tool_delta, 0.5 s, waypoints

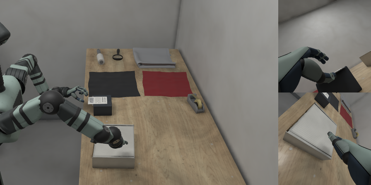R -45 1025 1031, -2 99 -12, 27 12 95, 24, tips 47 87 62, 22 120 81, 4 128 85, -15 122 82. L -263 1065 1540, 83 38 -41, -43 90 -5, 37, tips 13 -15 105, 20 -64 105, 5 -64 105, -8 -34 56. Base. Camera 2041, 3 55 84, 100 -6 0

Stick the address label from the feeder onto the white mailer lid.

R500500500t500500500i500500500m500500501 L487498522500500500496t499498500i500504500m500503501r500501500 B500500500
